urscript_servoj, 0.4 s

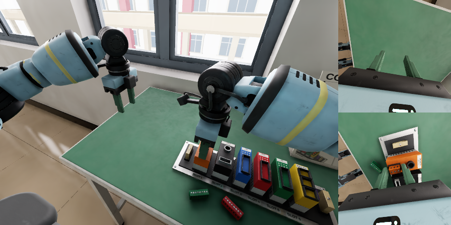R joints 125 2 -82 79 -89 98 -12, 507 57 106, -1 0 -100, 100 -1 -1, 37. L joints 125 55 -76 91 91 -105 -55, 550 359 147, 1 0 -100, 100 -1 1, 53. Torso joints 324. Base. Camera 219 37 438, 73 34 -60, 42 -91 0
servoj([2.1747, 0.0314, -1.4394, 1.3745, -1.5554, 1.7105, -0.2090]) # right
rq_move(170) # right
servoj([2.1815, 0.9612, -1.3329, 1.5826, 1.5945, -1.8385, -0.9520]) # left
rq_move(132) # left
set_torso([0.324])
set_base([0.000, 0.000, 0.0000])

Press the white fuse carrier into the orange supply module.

servoj([2.2029, 0.0783, -1.4110, 1.4121, -1.5261, 1.7453, -0.2560]) # right
servoj([2.1818, 0.9594, -1.3333, 1.5824, 1.5942, -1.8390, -0.9505]) # left
set_base([0.000, 0.000, 0.0001])
